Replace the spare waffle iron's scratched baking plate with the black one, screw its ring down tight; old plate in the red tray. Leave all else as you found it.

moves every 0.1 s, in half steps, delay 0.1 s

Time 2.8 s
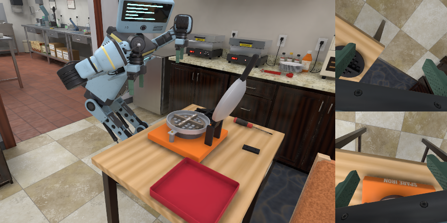C525 R466585484499600501526500596110e401565464 L523563570500600501525499597110e526523645

hold
B501499499
B504495495
B508490491
B513485486
B517481482
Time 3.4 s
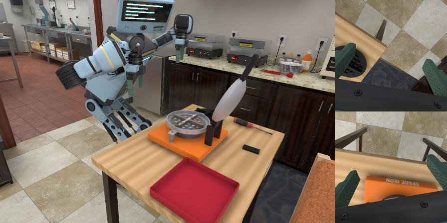C525 R465585482500600500528500596110e400565462 L523563566500600500526500596110e527523641

B520476478
B523472475
B525469472
B527467470
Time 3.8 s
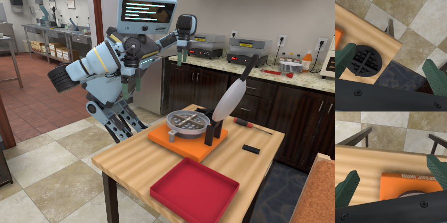C525 R462585465500600500535500594110e395565449 L526563544500600500533499594110e537523615

B529465468
B530463466
B531462465
B531462465
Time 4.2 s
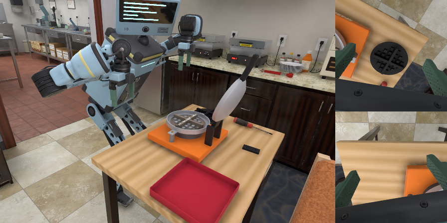C525 R455585443500600501544500590110e386565433 L527563516500600501543499590110e545523584

B531463466
B529465467
B528466468
B526468471
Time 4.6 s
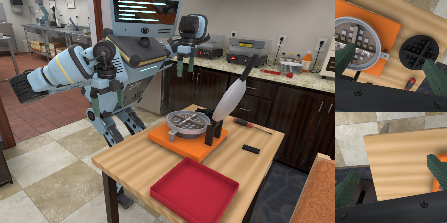C525 R446585421500600501553500585110e377565419 L525563486500600501552499585110e550523553

B523472474
B520476477
B518479480
B514483485
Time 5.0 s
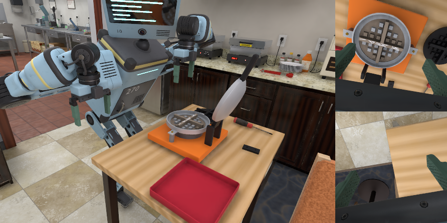C525 R437585405500600501559499580110e369565409 L521563464501600501558499581110e551523531

B510488489
B506494494
hold
hold
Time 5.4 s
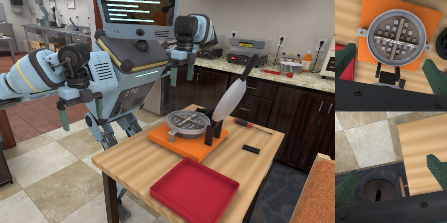C525 R434585399500600501562499579110e366565407 L519563456501600501561499579110e551523524

hold
hold
hold
hold
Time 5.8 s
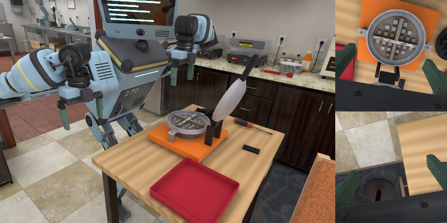C525 R434585400500600501562500579110e366565407 L519563456501600500561499580110e551523524

hold
hold
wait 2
R502500501501500498500
R504500501501502498500
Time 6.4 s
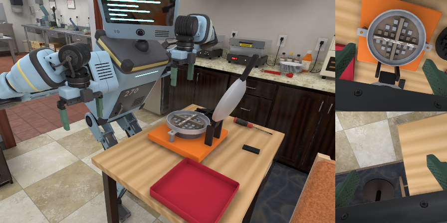C525 R434585400500600501562499579110e366565407 L519563456501600500561499580110e551523524

R504500501501502496500
R504502501503502497500
R504502501503502497500
R506502502504504495500e501508498 Le500500500
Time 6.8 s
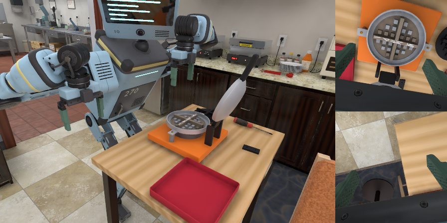C525 R435585400502600502563497578110e366565407 L519563456501600500561499580110e551523524

R508500501502504494500
R508500501502504494500
R507502503505504493500e500510500 Le500500500
R509502504505504493500e502514501
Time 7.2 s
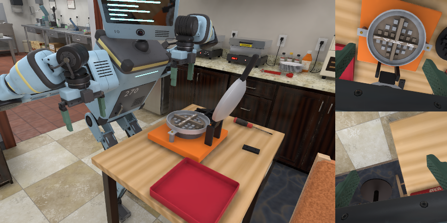C525 R437586400506600505565492576110e366566407 L519563456501600500561499580110e551523524

R512500502505504493500e503510499
R512500502505504491500e502510501
R514500503505504491500e504512500
R516502504507504492500e505510498
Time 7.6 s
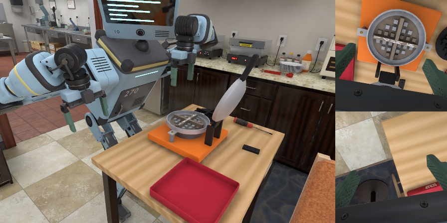C525 R440586401513599508566485573110e367568407 L519563456501600500561499580110e551523524

R518500505508504490500e503510499
R517500506508504490500e500512500
R519500507508504490500e508516497
R521498506508504490500e508516495
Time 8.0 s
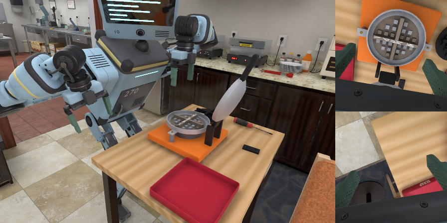C525 R444586403521597514567475570110e368572406 L519563456501600500561499580110e551523524

R523496507508504490500e508512495
R523496507508502490500e508512495
R525496507509502488500e508516495
R527496508509502488500e508514495
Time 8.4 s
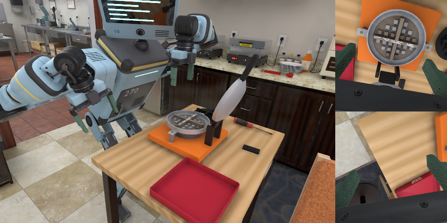C525 R449585404528594519566467567110e369574405 L519563456501600500561499580110e551523524

R529494509508502490500e512514492
R528490511508502490500e519510490
R528490511510502491500e514512491
R530490511511502489500e516508491
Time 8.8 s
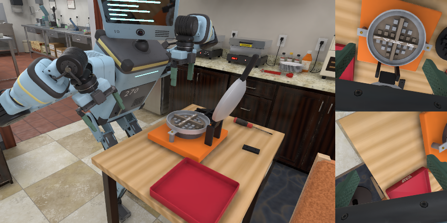C525 R455584406535590525564458564110e372576403 L519563456501600500561499579110e551523524

R530490511510500491500e514508491
R532486512508500490500e521506489
R532486512508500490500e521506489
R531486514509500493500e520504488
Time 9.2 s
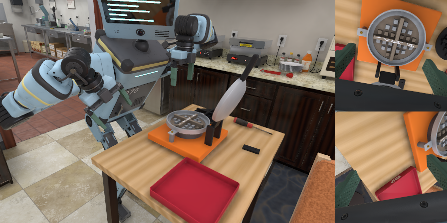C525 R463581409542585532561448560110e377578400 L519563456501600500561499580110e551523524

R528486515509500493500e521502489
R530482516507498492500e524500488
R530482516507498494500e522498487
R529482513507500494500
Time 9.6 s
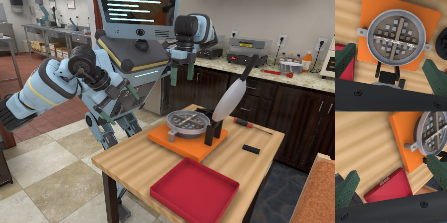C525 R469577413545581537558442557110e382577398 L519563456501600500561499580110e551523524

R527482514507500494500e519494490
R526482516506498496500e521492489
R526482516506498496500e521492489
R525482514506500496500e521488491
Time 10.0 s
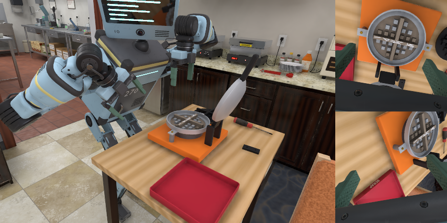C525 R475573416548578541555437555110e387576395 L519563456501600500561499580110e551523524

R523482513505500498500e516484491
R522482515e516480491
R520484514503500497500e515484493
R518484513503500497500e513486494
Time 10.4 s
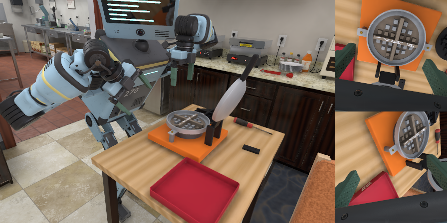C525 R480569419549576543554435553110e391572393 L519563456501600500561499580110e551523524

R517484513503500499500e513482494
R515484510503500499500e510480495
R515486510503500499500e510484495
R513488511e510486495
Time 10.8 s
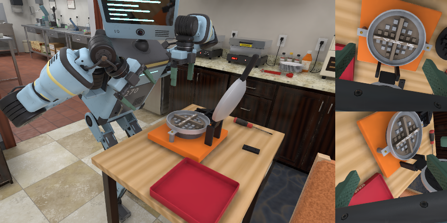C525 R484566422549575545554434552110e393569392 L519563456501600500561499580110e551523524

R511488511502500501500e506488496
R510488508e508486497
R510490506e505484498
R509492505502502501500e503486499
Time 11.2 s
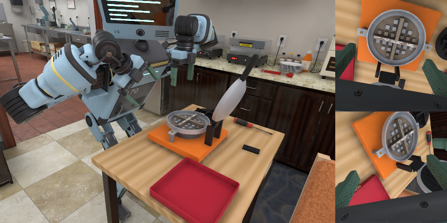C525 R486564424549575545554433552110e395566391 L519563456501600500561499580110e551523524

R507492505e503490499
R507492505e501492498
R507492505e501492498
R505494504e503492499
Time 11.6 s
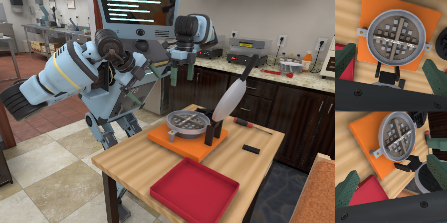C525 R488562425549574545555433551110e396563391 L519563456501600501561499580110e551523524

R503496503500502500500
R502498501
R502498501
hold
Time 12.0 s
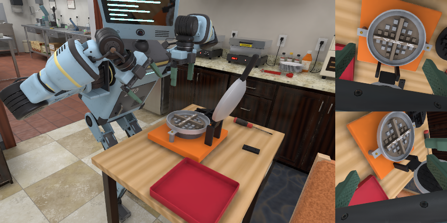C525 R488561425549574545555433550110e397562391 L519563456501600500561499580110e551523524

hold
L509502505
L521506512500500500493
L539512526
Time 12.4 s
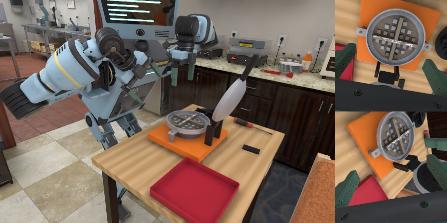C525 R488561425549574545555433550110e397562391 L521563457501600500561499580109e552523525

L557516537502500501493
L578520549501502503500
L592526557501502503491e556524573
L598528563e551524579
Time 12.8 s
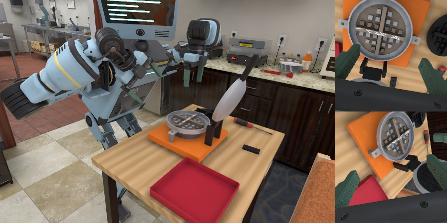C525 R488561425549574545555433550110e397562391 L537568468499600501561500579087e564528538

R501500503500500500497 L600528564502502501493e545526579
R506496507 L603530561
R514490514500500500492 L603534555502500501493
R528484528 L606540547
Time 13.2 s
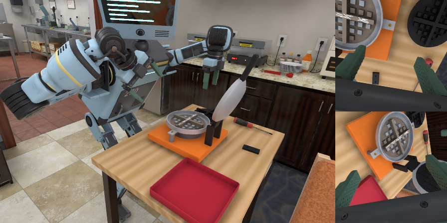C525 R490560427549574545555433550099e399562390 L560575481498600502562500579073e573535554

R542478542500500500488 L607544539500502500495
R554470555e575478488 L609548529502502501500
R561464564501500498488e588468493 L608554520502500501496
R564462567e594468500 L605558510500500500500
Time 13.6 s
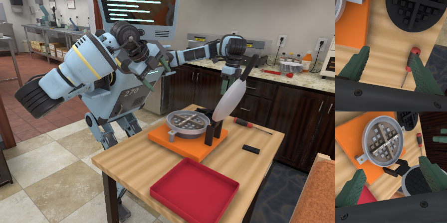C525 R501554438550574545555433550075e415557388 L583586488497600503563500578064e577544562

R563464565500498500492e594466506 L604562501500502500496
R555468558e579464511 L605564495
R546474548501500498497e563470514 L602566490500500500500
R532482534 L592564490500500500500
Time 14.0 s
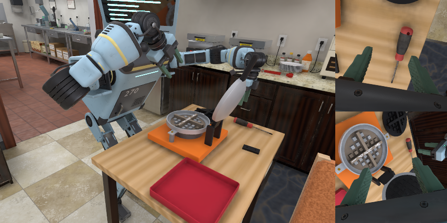C525 R512547450549575545555434551064e430552390 L603598489496600504563500577060e578549559

R518488520 L576564491
R507494509 L548564493
L519564496501500498497
L504550500
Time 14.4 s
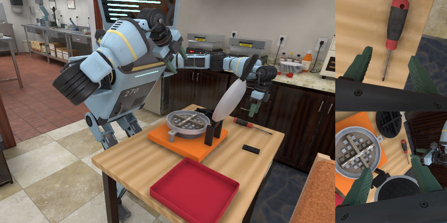C525 R516545454550574545554433550064e437549391 L617614488495600504563500577060e577559549

L499532497
L498514499
hold
hold
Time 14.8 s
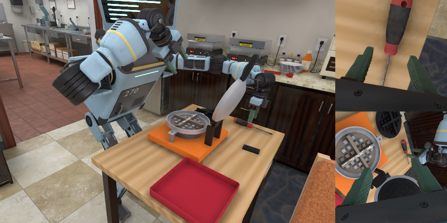C525 R515545454550574545554433550064e437549391 L617618488496600504563499577057e577561550

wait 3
L500506500497500501497
L497514501497498501492
L497524503500496500500
L497530501500498500495
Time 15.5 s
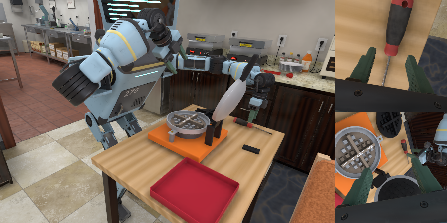C525 R515545454550574545554433550064e437549391 L617620488495600503563501578049e577562551

L497536501
L497534501
L499526502
L500518500
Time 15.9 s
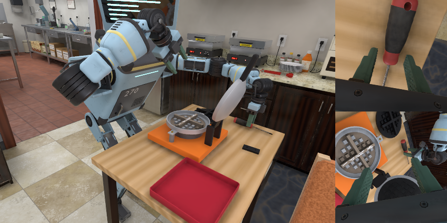C525 R516545454550574545554433550064e437549391 L616627488495600503562501578044e577565551

L500510500
L498502499500500500497
hold
L500498500500498500460
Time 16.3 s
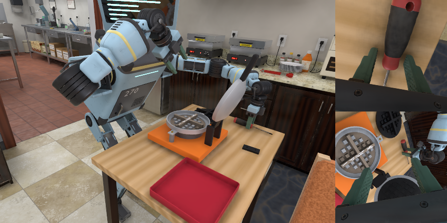C525 R516545454550574545554433550064e437549391 L616629488495600503562501578044e577566551

L500500500500498500460
L500500500500500500460
L500500500500500500460
hold
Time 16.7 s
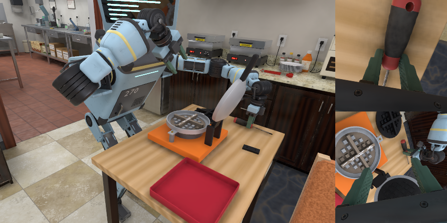C525 R516545454550574545554433550064e437549391 L616629489495600503562500579027e578566551

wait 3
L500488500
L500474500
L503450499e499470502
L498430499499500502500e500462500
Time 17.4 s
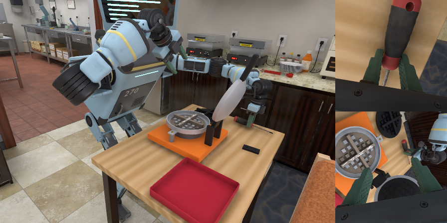C525 R516545454550574545554433550064e437549391 L616625489495600503561501579027e578563551

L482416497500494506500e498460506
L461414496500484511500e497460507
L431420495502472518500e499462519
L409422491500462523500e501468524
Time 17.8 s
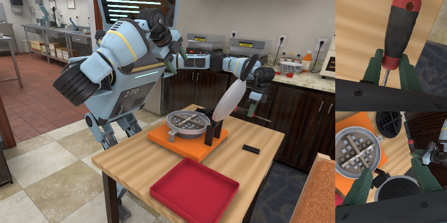C525 R516545454550574545554433550064e437548391 L610607488489599502554504584025e577554554

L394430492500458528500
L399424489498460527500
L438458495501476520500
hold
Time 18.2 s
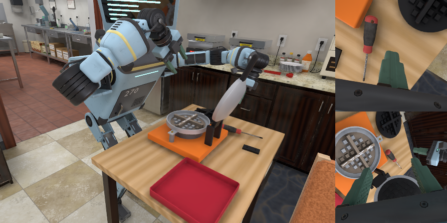C525 R515545454550574545554433550064e437549391 L591593486474596496529512595000e578551558

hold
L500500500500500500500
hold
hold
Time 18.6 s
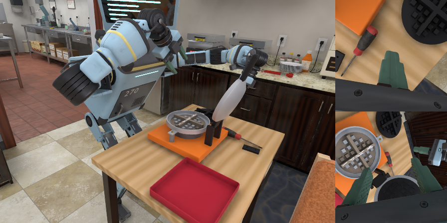C525 R516545454550574545554433550064e437549391 L589591485471596496525512596000e578550559

hold
L504506495498502499510
L504512489497506497511
L509522478496512494500
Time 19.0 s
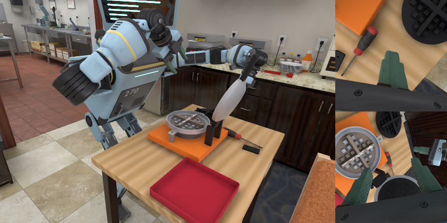C525 R516545454550574545554433550064e437549391 L589592485471596495527513596007e578551558

L512534468494518493512
L516544459493522491500
L519550451492526488512
L518552447490528488500
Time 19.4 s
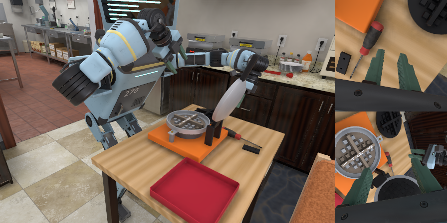C525 R516545454550574545554433550064e437549391 L592600477476597495541515590030e577555550

L518554447490528488510
L515550450489526489500
L509546454491522490500
L497540458494514493500
